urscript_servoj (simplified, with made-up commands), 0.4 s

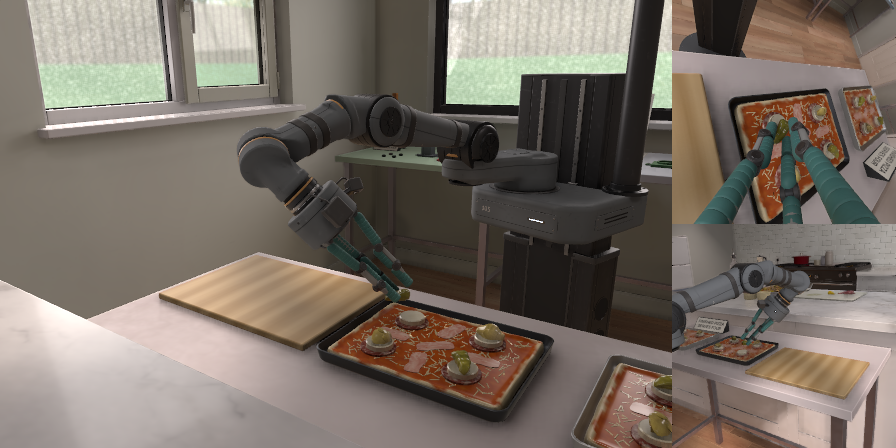R joints 14 -19 68 40 -18 132 -98, 563 134 80, -54 44 -72, -58 42 69, 23. Torso joints 759. Base. Camera 1102 749 421, -55 -79 -28, -82 57 -2
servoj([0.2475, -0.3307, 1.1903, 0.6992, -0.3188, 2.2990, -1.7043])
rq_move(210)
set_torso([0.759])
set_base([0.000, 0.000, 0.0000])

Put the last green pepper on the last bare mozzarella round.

servoj([0.3526, -0.4890, 1.1832, 0.7967, -0.1946, 2.1302, -1.6009])
rq_move(215)
set_base([0.000, 0.000, 0.0001])
